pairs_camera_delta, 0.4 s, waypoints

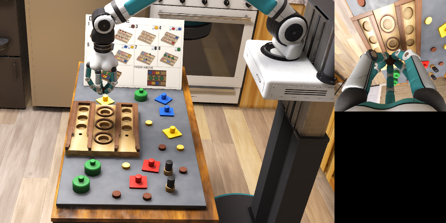R -228 -82 1639, -8 84 54, 43 52 -74, 21, tips 0 -18 147, 18 -6 146, 11 15 147, -11 15 147, -18 -6 146. Base. Camera 1033, 9 -84 -54

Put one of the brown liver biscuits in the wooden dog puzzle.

position x=-74 y=+13 z=+97 rotation rx=+0.1 ry=-0.1 rz=+0.3 grip=-14 thumb thumb_x=+0 thumb_y=+8 thumb_z=-4 index index_x=-8 index_y=+3 index_z=-5 middle middle_x=-6 middle_y=-8 middle_z=-5 ring ring_x=+6 ring_y=-8 ring_z=-5 little little_x=+8 little_y=+3 little_z=-5 | base forward=+0 left=+0 turn_left=+0.0
